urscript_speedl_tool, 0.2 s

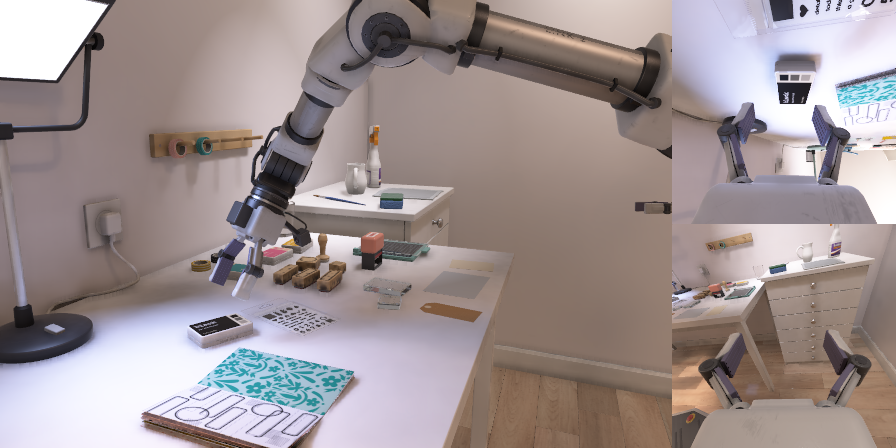R 787 241 1324, -94 7 32, 33 12 94, 96. L -168 268 779, -41 87 -28, 59 1 -81, 74. Camera 1090, 0 21 98, 100 0 0

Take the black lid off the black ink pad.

speedl(in_tool([-0.001, 0.001, 0.003, 0.00, 0.00, 0.00]), a=5) # right
rq_move(0) # right
speedl(in_tool([-0.009, 0.040, 0.033, -0.11, 0.03, -0.16]), a=5) # left
rq_move(60) # left
